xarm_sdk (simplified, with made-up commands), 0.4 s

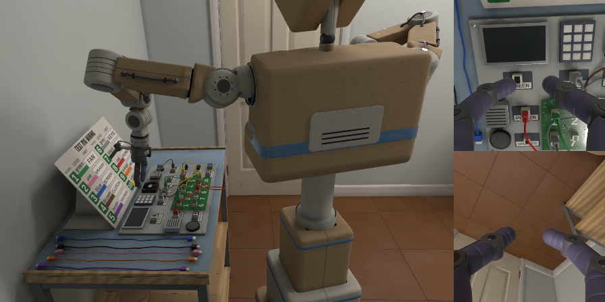R 322 -253 231, 17 4 -98, -26 97 0, 26, tips 0 -21 146, 0 21 147. L 240 542 151, 3 13 -99, 97 -25 0, 24, tips 0 21 146, 0 -20 147. Base. Camera -842 430 772, 88 -16 -45, -20 -98 -5
right.set_servo_cartesian([321.6, -253.5, 231.3, -179.7, 10.1, -164.9])
right.set_gripper_position(173)
right.move_thumb(0.0, -21.4, 146.2)
right.move_index(0.0, 20.9, 146.5)
left.set_servo_cartesian([239.6, 542.3, 151.5, -180.0, -7.9, 75.4])
left.set_gripper_position(164)
left.move_thumb(0.0, 20.7, 146.1)
left.move_index(0.0, -20.2, 146.6)
base.move(0.0, 0.0, 0.0)

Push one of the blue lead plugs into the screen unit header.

right.set_servo_cartesian([321.6, -253.5, 231.2, -179.7, 10.1, -165.0])
right.set_gripper_position(174)
right.move_thumb(0.0, -22.0, 146.2)
right.move_index(0.0, 21.8, 146.6)
left.set_servo_cartesian([222.1, 562.6, 156.8, -180.0, -9.1, 74.9])
left.set_gripper_position(170)
left.move_thumb(0.0, 21.7, 146.1)
left.move_index(0.0, -19.9, 146.8)
